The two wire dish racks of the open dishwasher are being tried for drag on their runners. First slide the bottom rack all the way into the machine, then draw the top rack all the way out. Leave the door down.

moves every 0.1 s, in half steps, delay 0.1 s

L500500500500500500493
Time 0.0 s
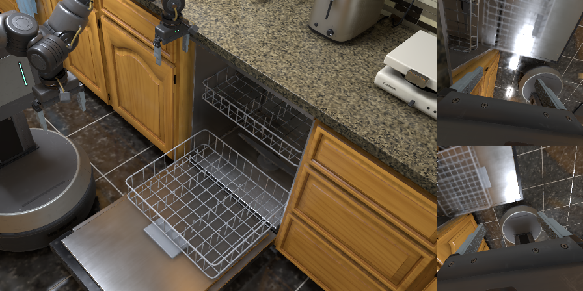C547 R408722471500600500430500429110e335646473 L477729561500600500430500429110e432654607

L498506488
L491518470500500500483
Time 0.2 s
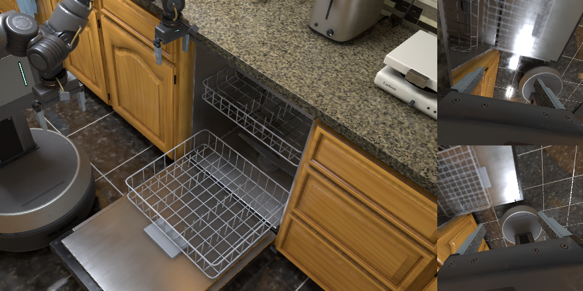C547 R408722471500600500430500429110e335646473 L477729561500600500430500429103e432654607

L487532446498500500500
L483542428498500500486
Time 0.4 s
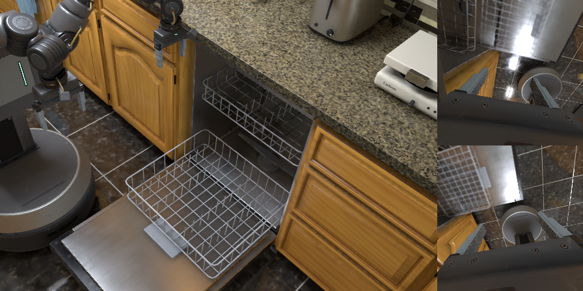C547 R408722471500600500430500429110e335646473 L476732557500600500430500429090e433655605

L480550416496500500500e545528465
L480556408494500500485e557540463
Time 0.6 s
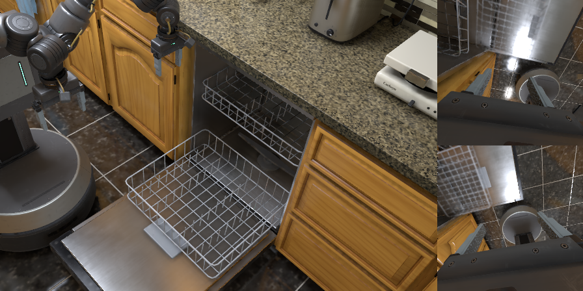C547 R408722471500600500430500429110e335646473 L474736548500600499430500429076e436656602

L480558408492500500500e557544459
L482558406492500502484e557546453
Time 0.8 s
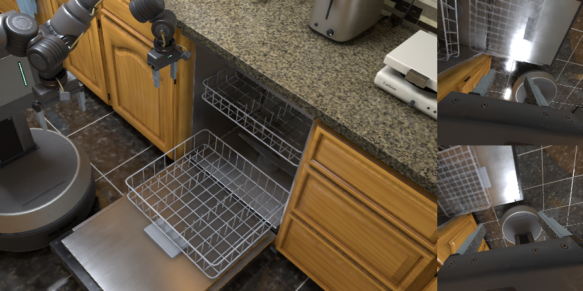C547 R408722471500600500430500429110e335646473 L472744536500600497430498429062e445662596

L482558406490500502500e553548449
L484560406488500502483e551552449
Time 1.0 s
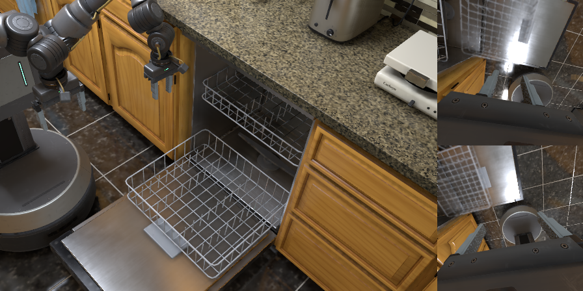C547 R408722471500600500430500429110e335646473 L470750527499600494430495429046e451667590

L486560406486500504500e543550447
L488560408484498504482e535546445
